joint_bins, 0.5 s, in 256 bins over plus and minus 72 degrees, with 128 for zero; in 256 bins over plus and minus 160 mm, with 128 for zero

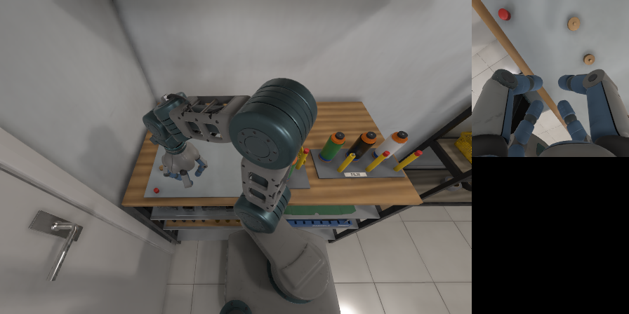R joints -39 -21 -4 126 1 58 133, 330 342 115, 0 -1 -100, 29 -96 1, 40, tips 0 -29 157, 29 0 158, 0 30 158, -29 0 158. Torso joints 545. Base. Head 2 55. Camera 12 166 686, 57 2 -82, 3 -100 0

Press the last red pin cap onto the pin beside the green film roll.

113 131 161 98 127 125 132 63 128 128 128 128 128 128 128 128 128 128 128 128 128 128 128 128 128 128
